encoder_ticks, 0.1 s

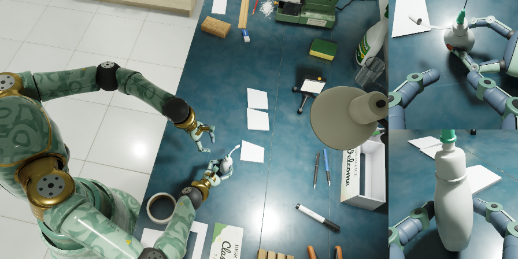R joints 81 70 -107 106 -43 -26 -144, 503 -247 58, 92 28 -27, 30 -96 0, 23, tips 0 -17 96, 0 17 97. L joints 87 -5 -77 70 -119 66 -71, 479 -195 127, 36 -46 -81, -82 -56 -5, 21, tips 0 16 97, 0 -15 97. Torso joints 273. Camera 200 -547 991, 27 42 -87, 84 -54 0
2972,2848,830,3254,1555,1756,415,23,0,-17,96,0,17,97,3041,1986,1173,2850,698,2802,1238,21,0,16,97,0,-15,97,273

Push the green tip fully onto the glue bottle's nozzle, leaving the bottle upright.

2912,2866,924,3148,1364,1863,603,8,0,-4,91,0,-3,88,3048,2032,1187,2928,713,2832,1265,21,0,16,97,0,-15,97,273
